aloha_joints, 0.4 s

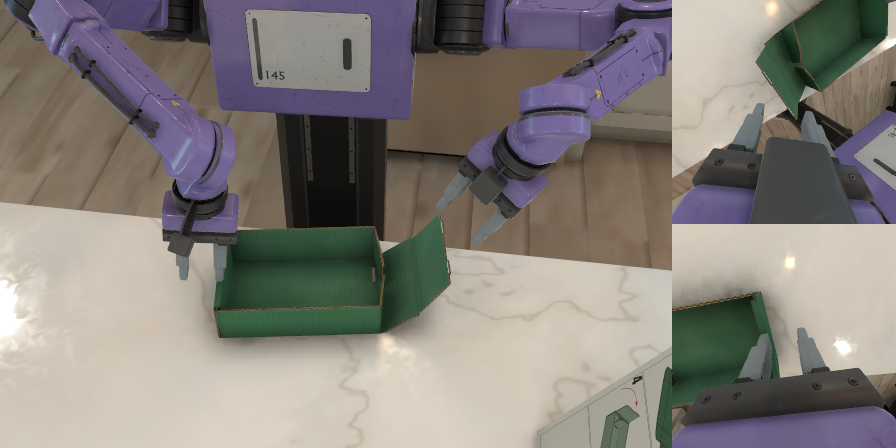R joints 127 20 55 90 93 93 19, 519 -98 80, 3 -12 -99, 15 -98 12, 38. L joints 126 67 68 103 -17 -107 35, 457 255 150, -9 -41 -91, -55 -74 39, 55. Torso joints 712. Base. Camera 1260 197 928, -70 -10 -71, -12 99 -2
[2.199, 1.171, 1.179, 1.796, -0.302, -1.865, 0.609, 0.58, 2.212, 0.351, 0.963, 1.577, 1.621, 1.617, 0.331, 0.40, 0.712, 0.000, 0.000, 0.000]

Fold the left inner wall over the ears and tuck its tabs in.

[2.155, 1.357, 1.104, 1.833, -0.366, -1.698, 0.676, 0.58, 2.199, 0.338, 0.949, 1.579, 1.612, 1.612, 0.338, 0.41, 0.711, 0.000, 0.000, 0.000]
